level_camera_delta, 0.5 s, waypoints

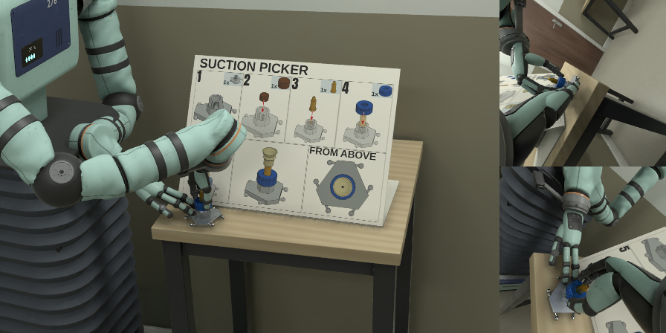R -128 784 1412, 1 100 0, -39 0 92, 28, tips 13 20 104, 20 60 106, 5 60 105. L -221 842 1459, 18 97 18, -93 11 35, 25, tips 47 -87 63, 23 -121 81, 4 -128 85. Base. Camera 827, -2 45 89, 100 5 0

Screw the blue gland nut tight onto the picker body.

R502501500500523501511t501493500i500507500m500507500 L498517504507500511485i504528520m504515514 B500500500
